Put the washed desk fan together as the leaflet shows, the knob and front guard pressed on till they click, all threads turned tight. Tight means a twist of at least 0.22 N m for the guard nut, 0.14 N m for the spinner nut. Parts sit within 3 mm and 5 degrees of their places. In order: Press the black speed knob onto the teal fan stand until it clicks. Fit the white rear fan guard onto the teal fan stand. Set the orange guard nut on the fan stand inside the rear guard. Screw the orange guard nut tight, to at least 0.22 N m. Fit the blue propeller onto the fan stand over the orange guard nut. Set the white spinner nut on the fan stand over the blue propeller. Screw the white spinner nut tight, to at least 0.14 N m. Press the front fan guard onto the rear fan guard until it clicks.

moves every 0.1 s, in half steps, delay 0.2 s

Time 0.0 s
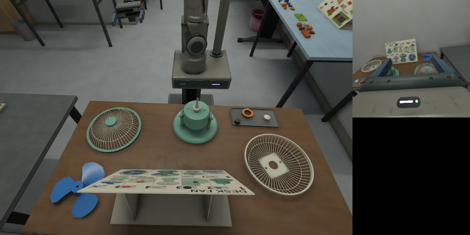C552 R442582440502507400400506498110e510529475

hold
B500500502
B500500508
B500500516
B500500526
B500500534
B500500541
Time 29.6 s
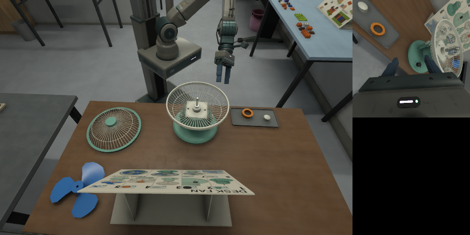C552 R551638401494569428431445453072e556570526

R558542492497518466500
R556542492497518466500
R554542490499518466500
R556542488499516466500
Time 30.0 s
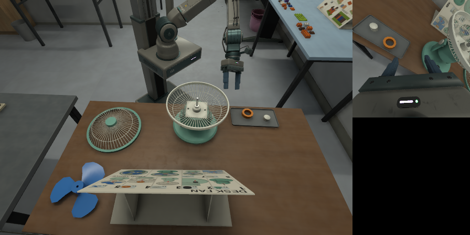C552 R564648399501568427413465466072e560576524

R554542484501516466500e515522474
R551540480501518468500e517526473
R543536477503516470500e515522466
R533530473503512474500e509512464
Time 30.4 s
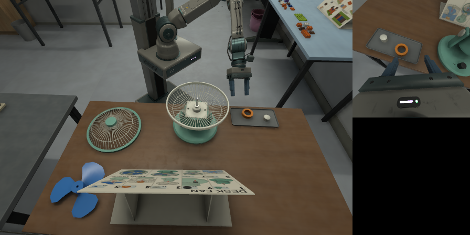C552 R574656397507567427404485476072e564581519

R517518481502508484500
hold
R502498500
hold
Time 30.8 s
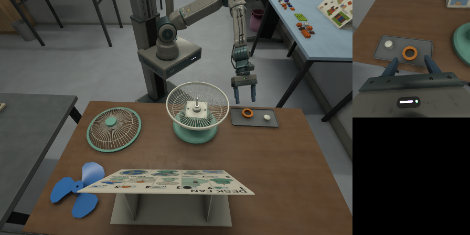C552 R580661393511567427401500485072e565583514

hold
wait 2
R500504492500486500500
R501506482500472500500
R503506476500466500500
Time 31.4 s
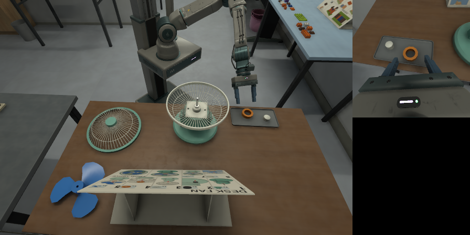C552 R580661393512567427401500484072e565582513

R507506478500466500500
R505506478500466500500
R503510476500468500500
R507518480500478498500
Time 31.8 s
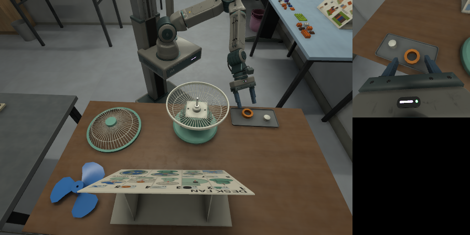C552 R581662388529567432408500461072e569591508

R508524484500490498500
R508526488500496500500e508528484
R508524490e508528490
R504516492
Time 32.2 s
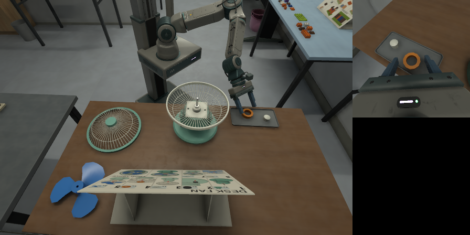C552 R583666384538567436414500449072e570597502

hold
hold
hold
R500498500500500500460
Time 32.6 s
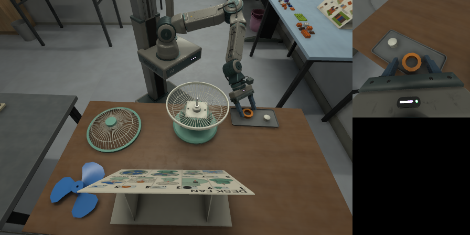C552 R583669383538567436414500448072e571599501

R500500500500500500460
R500500500500500500460
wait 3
R500500500500500500460
R500500500500500500490
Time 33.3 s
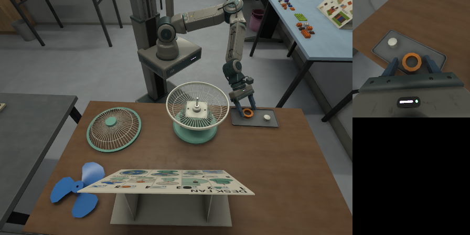C552 R583669383538567436414500448051e571599502

R500500500500500500490
R500500500500500500490
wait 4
R500466500500498500500
R500432500500494500500e484448500
R496404500502486500500e476430497
R494396500502482500500e470424493
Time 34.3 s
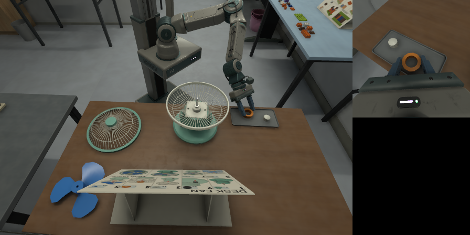C552 R584664383539567436415500448051e569594502

R486388498500480500500e466422489
R478390497500478500500e464428487
R464396493500478500500e459432479
R452402491502480500500e455434471
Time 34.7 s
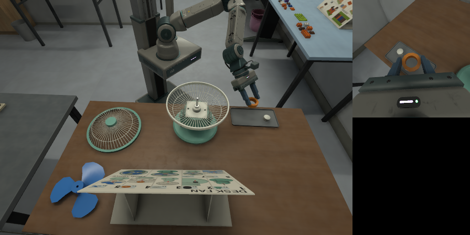C552 R581642383547567442422500437051e563578500

R436410488502480500500e453438463
R423424484500478500500e451444456
R411440481500478498500e448452446
R403452481500480498500e448458440
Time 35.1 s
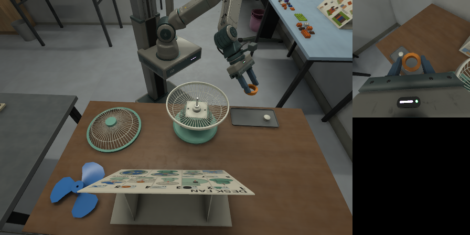C552 R570623381555567450433500426051e553565493

R397464481502480500500e446466434
R395474481502478500500e444472428
R393484479500478500500e444482422
R391490477500480500500e441488420
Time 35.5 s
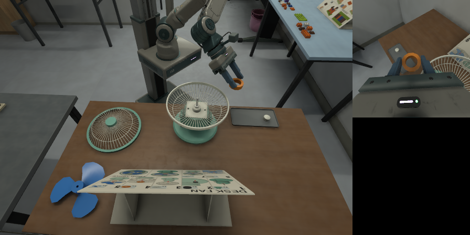C552 R549613377562567459445500417051e542558480

R391496479500480500500e439496418
R391502479502480500500e437504416
R391508479502480500500e435512414
R395512479500480500500e435520418
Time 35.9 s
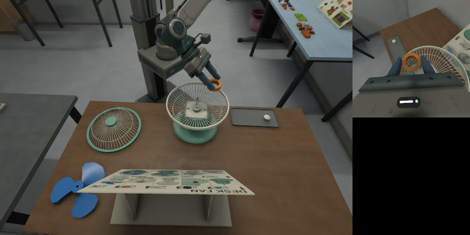C552 R527611372568567469458500409051e529557463

R413516485500484500500
R440516490500488500500e451510456
R470510495e469500479
R490502498500498500500
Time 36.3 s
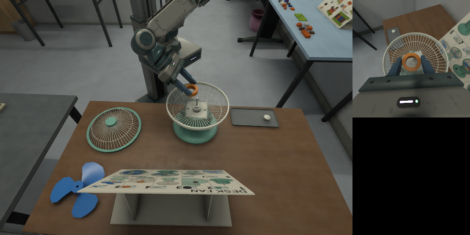C552 R506614368571567479471500404051e517560449

hold
hold
hold
hold
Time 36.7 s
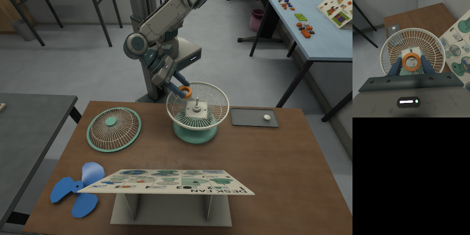C552 R504615368571567480472500404051e515560448

R500500500
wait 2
R524500493
R548502487
R559510482
R552518484
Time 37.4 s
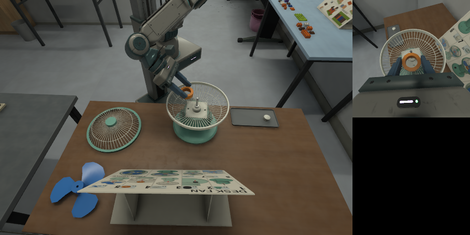C552 R509615367571567480472501404051e517560449

R532534491e522520495
R512550498
R502556498
R498550500
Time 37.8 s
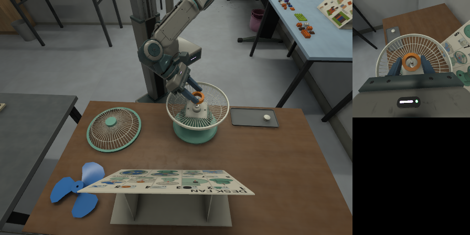C552 R516622365571567480472500404051e521564448

R498538502
R500528500
R500520500e508514492
R500518500
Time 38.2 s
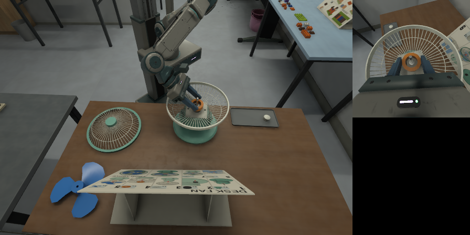C552 R516630365571567480472500404051e522566446

R500512500
hold
hold
R498506500500500500517
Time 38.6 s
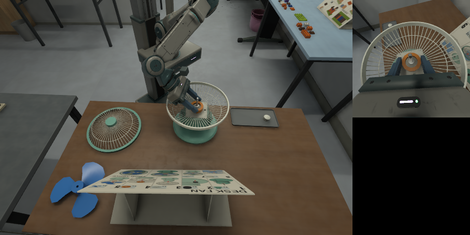C552 R517632364572567479472500404051e523568445

hold
hold
hold
R500498502502500508500
R500500500507500522500
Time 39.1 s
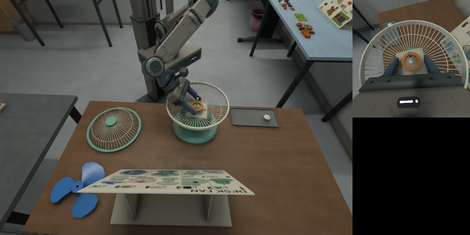C552 R516633364572567479472500404068e523568445

R500502500509500534500
R500504500511500538500
R498502500511500538500
R498502500511500538500e536524509
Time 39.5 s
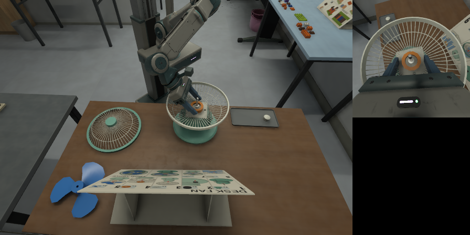C552 R516633364559579483472500404068e528569448

R498502502511498538500
R498502502511498538500
R496500500509500538500
R498500500509500538500
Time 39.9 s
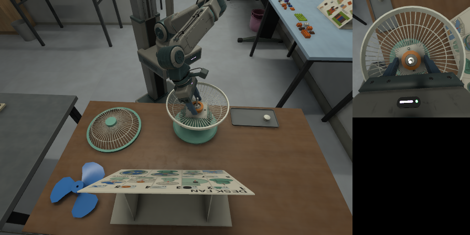C552 R516634365536593490473500404068e534574449

R498500500511500538500e526538497
R496498500511500536500
R498498502507500528500
hold
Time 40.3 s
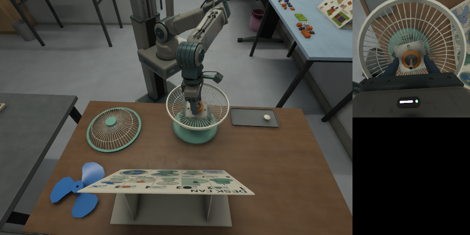C552 R515634365506600498473500404068e540581449

hold
hold
hold
hold
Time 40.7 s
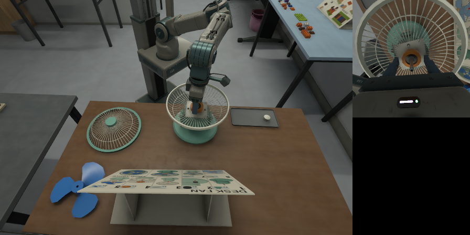C552 R515634365500600499473499404068e541582449

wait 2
R502502498502500500497
R502502498502494500497
R502502498500458500500
R502500500500418500500e494486504
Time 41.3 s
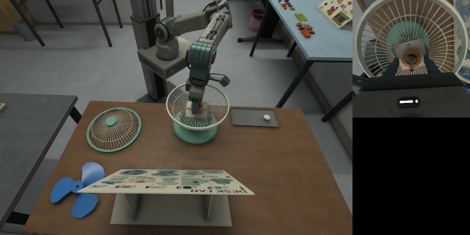C552 R515634365500600500473500404065e540583448

R500500500500396500500
R500500498500392500500e490480504
R500498500500392502500
R500500500500392502500
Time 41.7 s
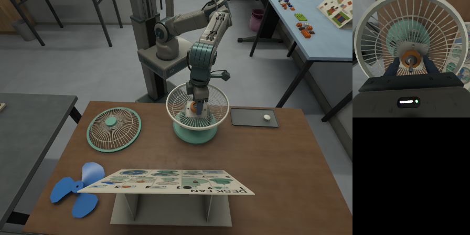C552 R515634365500600500531500405065e539579449

R500500502502392500500e484476504
R498498500502392500500
R500500500500392500500e484478504
R500500500500392500500
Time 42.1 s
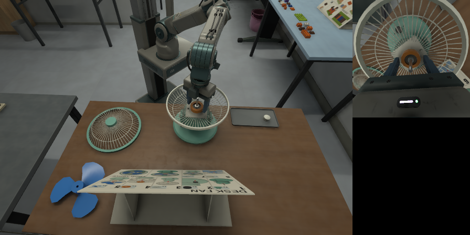C552 R515634365500600500589500454065e535574450

R500500500500392502500
R500500500500392502500e480478503
R500500500500392500500
R500500500502392500500e478480501
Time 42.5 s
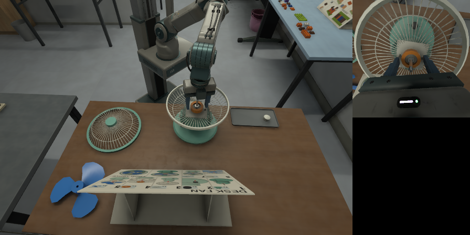C552 R515634365500600499595501531065e531568451

R498498500500392500500
R502500500500392500500e478480501
R500500500500392500500
R500500500500392502500
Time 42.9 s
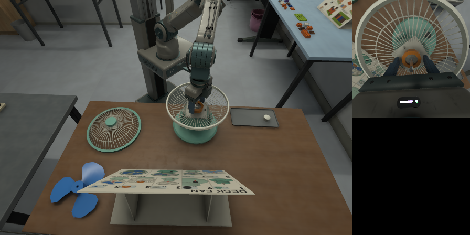C552 R515634365500600498546501589065e526564452

R498500500500392500500e476482499
R500500502500392500500
R500500500500392500500
R500498500500392500500e474488497
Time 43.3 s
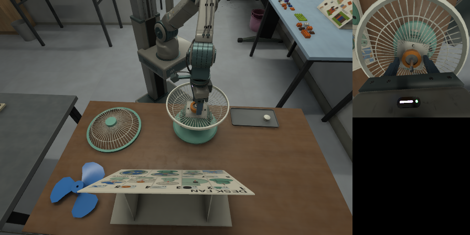C552 R515634365501600499460501592065e521560451

R500500500500392500500
R502502500500398502500
R500500500500436500500
R500498500500476500500
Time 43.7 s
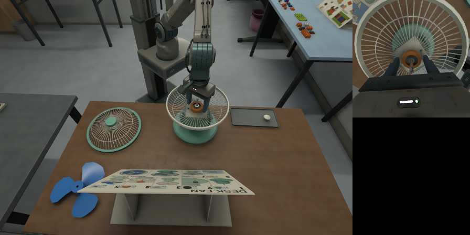C552 R515634365501600499411501546065e515557451

hold
R500500500500500500500
hold
R500500500500500500485
